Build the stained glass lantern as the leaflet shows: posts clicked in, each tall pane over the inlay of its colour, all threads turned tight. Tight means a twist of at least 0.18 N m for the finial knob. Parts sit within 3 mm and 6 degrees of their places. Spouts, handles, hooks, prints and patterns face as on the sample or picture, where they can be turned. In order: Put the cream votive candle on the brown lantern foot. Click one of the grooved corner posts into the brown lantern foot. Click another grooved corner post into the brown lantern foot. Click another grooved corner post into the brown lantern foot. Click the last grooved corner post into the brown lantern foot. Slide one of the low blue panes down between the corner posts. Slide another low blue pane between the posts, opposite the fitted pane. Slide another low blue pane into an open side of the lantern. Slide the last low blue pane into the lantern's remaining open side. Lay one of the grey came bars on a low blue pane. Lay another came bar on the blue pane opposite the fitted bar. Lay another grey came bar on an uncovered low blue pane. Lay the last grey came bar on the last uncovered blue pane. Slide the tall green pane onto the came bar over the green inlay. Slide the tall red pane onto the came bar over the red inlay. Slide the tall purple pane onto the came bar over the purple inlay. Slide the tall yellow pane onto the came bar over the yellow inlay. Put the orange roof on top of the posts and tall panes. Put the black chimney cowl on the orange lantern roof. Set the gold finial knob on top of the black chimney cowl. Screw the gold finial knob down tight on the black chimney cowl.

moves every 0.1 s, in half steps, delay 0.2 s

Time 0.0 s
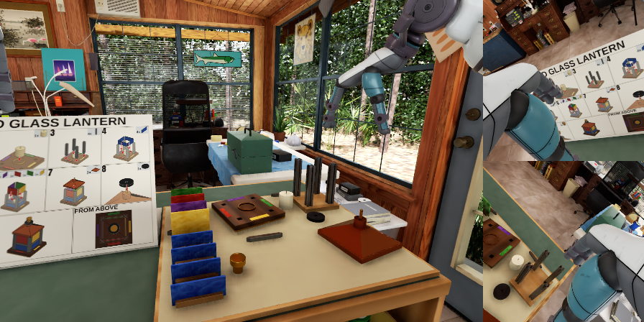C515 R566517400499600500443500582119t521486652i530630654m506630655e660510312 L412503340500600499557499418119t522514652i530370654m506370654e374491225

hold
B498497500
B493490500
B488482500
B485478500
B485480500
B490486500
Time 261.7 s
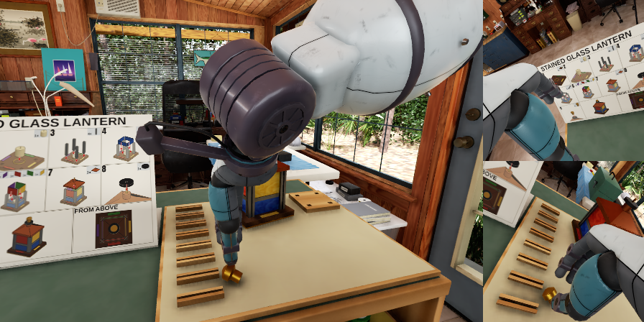C515 R495556338499600499494501600034t521531654i534585655m509586655e602462340 L409491314500600499557499418119t522514652i530370654m506370654e378490201

hold
R497516499
R496532497t500504500i500498500m500498500
R496540497t500507500i500494500m500495500
R498540501m500495500
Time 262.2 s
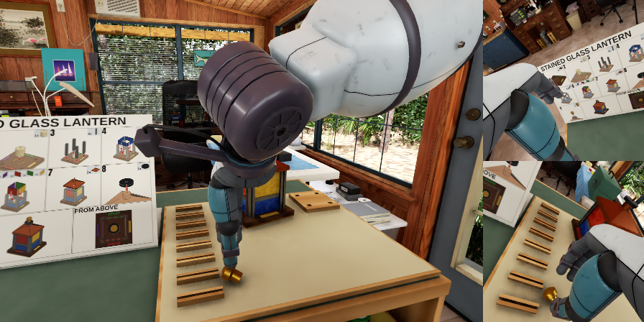C515 R495556338499600499494501600040t521528654i533588655m509588655e601463341 L409491314500600499557499418119t522514652i530370654m506370654e378490201

R500534500t500506500i500494500m500495500
R502524499t500505500i500494500m500495500
R502512499t500505500i500494500m500495500
R500504500t500505500i500494500m500494500
Rt500505500i500499500m500498500
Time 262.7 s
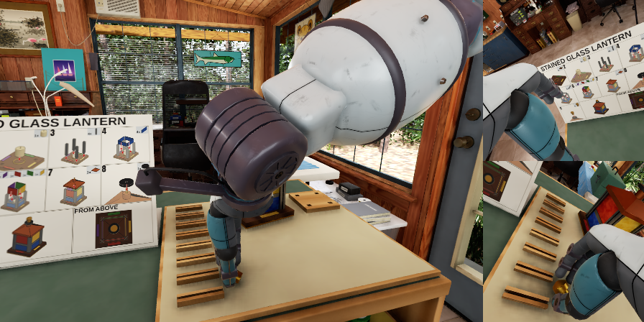C515 R495566337500600499494501600026t521535654i533582655m509582655e597466344 L409491315500600499557499418119t522514652i530370654m506370654e378490201

Rt500504499i500498499m500498499
Rt501509497i499496498m499497498
Rt501513495i499492497m499493497
R500498500t501514495i499493498
R500480500499498498500i499493498e507498496
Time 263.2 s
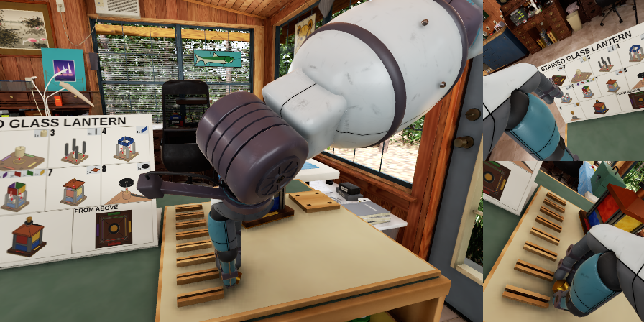C515 R495567337499600499494501600019t522539654i534577655m509579655e597466344 L409491314500600499557499418119t522514652i530370654m506370654e378490201

R501458502500494500500i499493498
R502446508500484500500t501513497
R503442514500472500500
R505444522500466500500
R509450529500466500500
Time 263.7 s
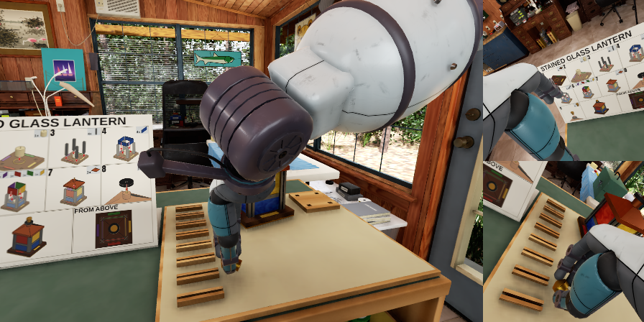C515 R495560338500600499488501599017t522540653i534577654m509578654e602465342 L409491314500600499557499418119t522514652i530370654m506370654e378490201

R509456534500464500500
R508460537501464502500e571532490
R508460541499466503500
R511464542498466501500
R512466544500464500500
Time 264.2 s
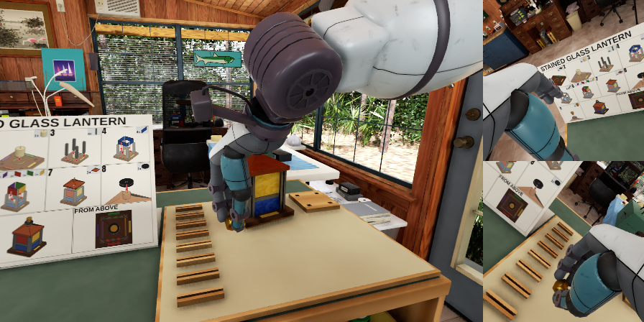C515 R497547346500600500456500590016t522541653i534577654m509578654e621468338 L409491314500600499557499418119t522514652i530370654m506370654e378490201

R510468545500464500500
R510468545500464500500
R511470546500464500500
R510472549498464501500
R510472549498464501500
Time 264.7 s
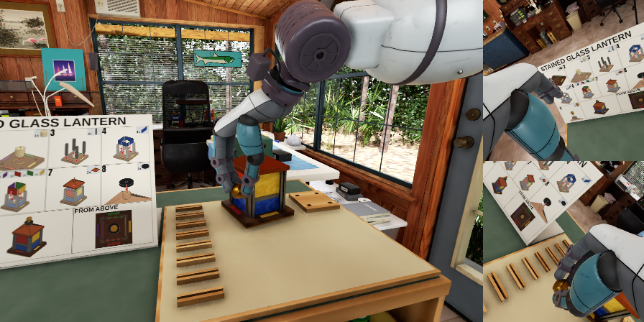C515 R499537357501600499429501570016t522541653i534577654m509578654e633475335 L409491314500600499557499418119t522514652i530370654m506370654e378490201

R510472549501466502500e511524503
R512474548501466502500e505524506
R512476548500464500500e497518508
R512474548500464500500
R510472549500464500500
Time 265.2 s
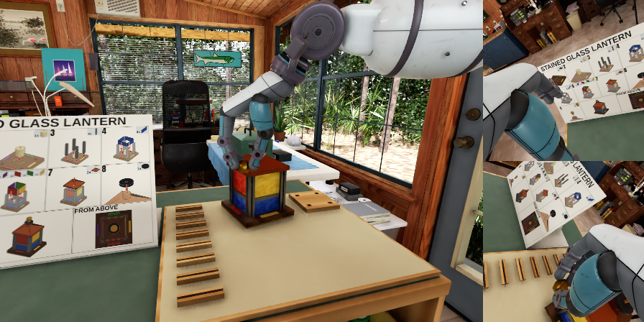C515 R502530371500600499410500543016t522541653i534577654m509578654e637481335 L409491314500600499557499418119t522514652i530370654m506370654e378490201

R510474549500464500500
R510474549500464500500
R513474550500466500500
R510474549500466500500
R510474549500464500500
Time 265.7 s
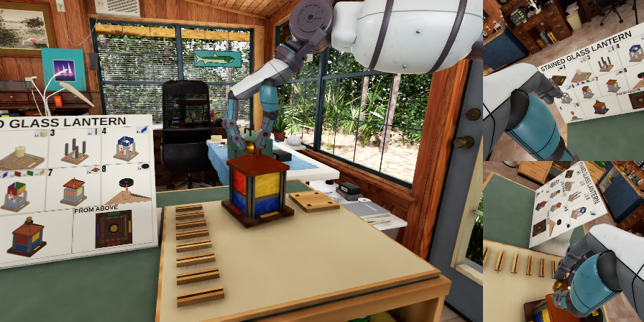C515 R506523384500600499401500510016t522541653i534577654m509578654e633483338 L409491314500600499557499418119t522514652i530370654m506370654e378490201

R509474547502464499500
R510478545502468499500
R508490541499474498500t500512496
R509502534499482498500
R504504521502490499500
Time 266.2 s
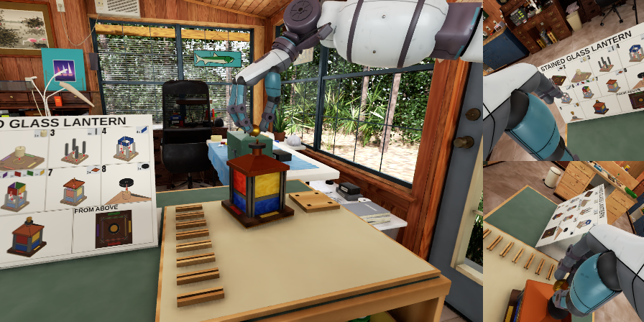C515 R508516397499600499403499478016t522541653i534577654m509578654e622483343 L409491315500600499557499418119t522514652i530370654m506370654e378490201

hold
hold
hold
hold
hold
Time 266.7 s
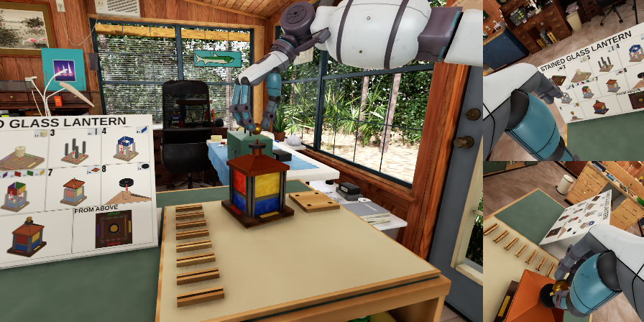C515 R510516402500600499405500469016t521540653i534576654m509578654e617483345 L409491314500600499557499418119t522514652i530370654m506370654e378490201

R500490500
R504480495
R514486484497504499500
R525504471496510500500
R537522463493514504500
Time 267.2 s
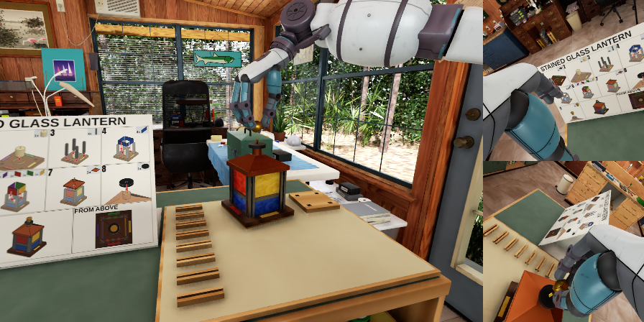C515 R510514402500600500405500469016t521540653i534576654m509578654e617482345 L409491315500600499557499418119t522514652i530370654m506370654e378490201

R543532457493516504500
R545538456490516503500
R542538455490516503500
R541540454491516505500e571544472
R542542455491518505500e568550471
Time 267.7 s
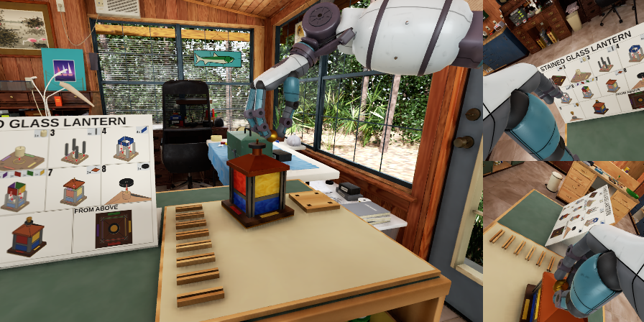C515 R518519392498600495402497480016t521540653i534576654m509578654e633487340 L409491315500600499557499418119t522514652i530370654m506370654e378490201

R540546459491518505500
R537550463491516505500
R533556467491516505500
R530560471493516504500
R525564474493516504500
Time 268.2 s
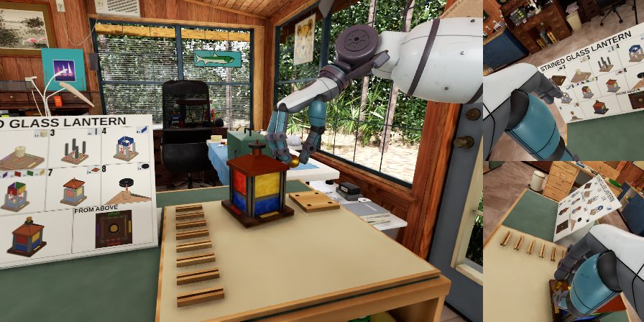C515 R530532379493599487400492498016t521540653i534576654m509578654e652499331 L409491314500600499557499418119t522514652i530370654m506370654e378490201

R520566478492516506500
R517570484492516506500
R514568488494516505500
R510564493496516505500
R506556495496514505500
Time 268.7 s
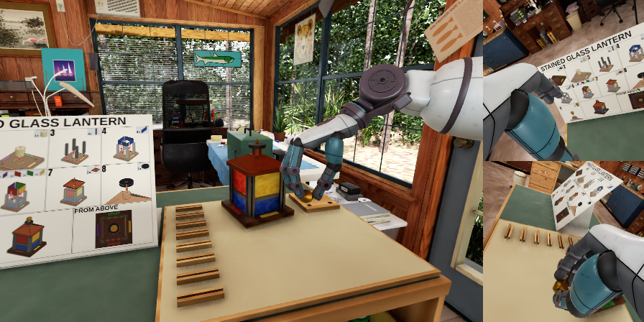C515 R535548373486597482401488512016t521540653i534576654m509578654e663510322 L409491314500600499557499418119t522514652i530370654m506370654e378490201

R504544498497508504500
R502532499496504502500
R500524500498502501500
R500518500
R500516500
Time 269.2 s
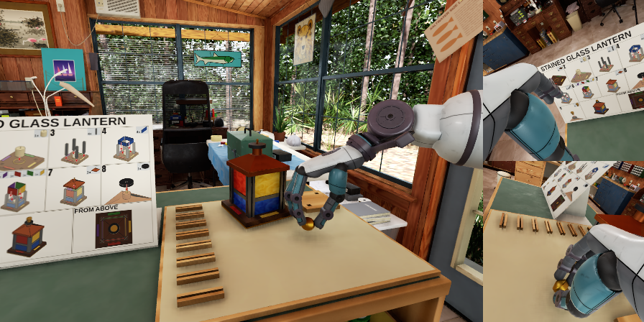C515 R537564371481596480404486524016t521540653i534576654m509578654e668515318 L409491314500600499557499418119t522514652i530370654m506370654e378490201

R500514500
R500508500
hold
Ri498492498m500493498
hold
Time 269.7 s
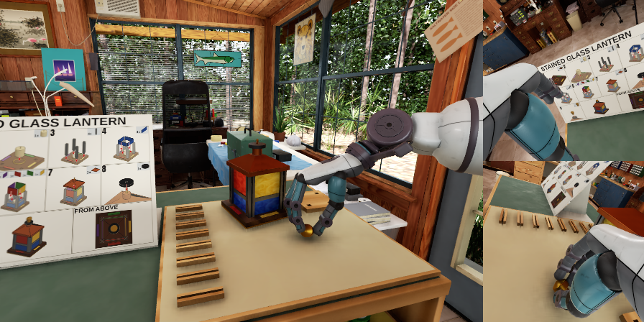C515 R536567371480596480404485525016t521541653i534577654m509578654e668516318 L409491314500600499557499418119t522514652i530370654m506370654e378490201

Rt500509498i499494498m500495498
Rt500503499i500498499m500498499
Rt500499500i501500500m500500499
Ri500501500m500501500
Rt500499500
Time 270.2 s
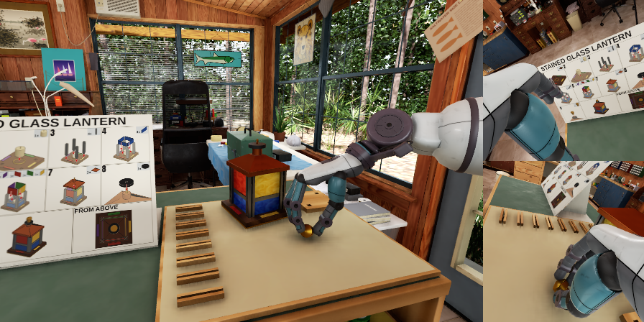C515 R536567371480596480404485525017t522541653i534577655m509578654e668516318 L409491314500600499557499418119t522514652i530370654m506370654e378490201

Rt500499500i499501499m500501500
Rt500497500i500503500m500503500
Rt500492500i500507500m500508500
Rt500489500i499511500m500510500
Rt500490500i499508500m500507500
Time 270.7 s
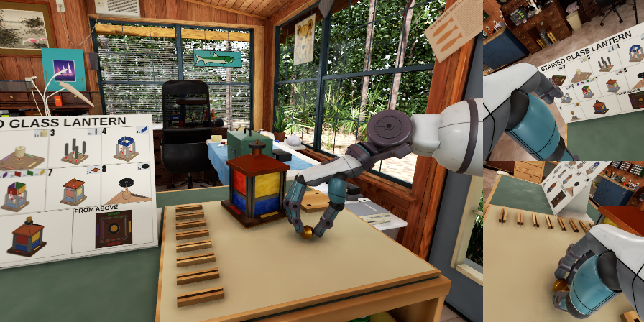C515 R537568371480596480404485525021t521539653i534580654m509581654e668516318 L409491314500600499557499418119t522514652i530370654m506370654e378490201

Ri500504500m500503500
hold
hold
hold
R500498500
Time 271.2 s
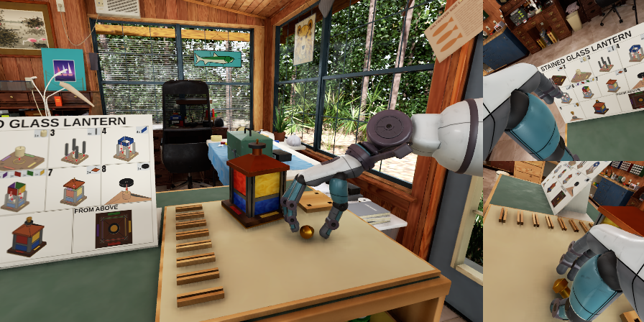C515 R537568371480596480404485525042t521527653i534589655m509590654e668516318 L409491314500600499557499418119t522514652i530370654m506370654e378490201

R500488500
R500478500
R500466500
R500460500
R500466500
R500476500
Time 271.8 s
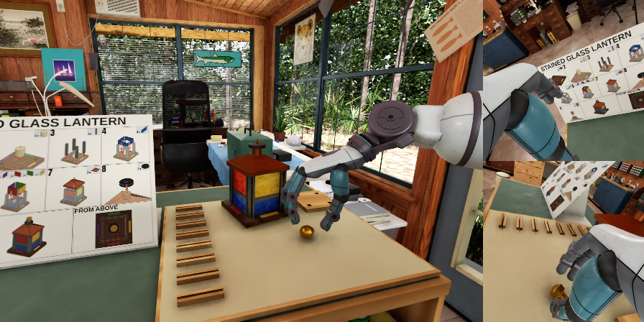C515 R537562371480596480404485525042t521527653i534589655m509590654e668515318 L409491314500600499557499418119t522514652i530370654m506370654e378490201

R500488500
hold
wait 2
Rt500495502i499506502m500495498
Rt500483503i496519503m498480485
Rt500470501i493529501m498466460
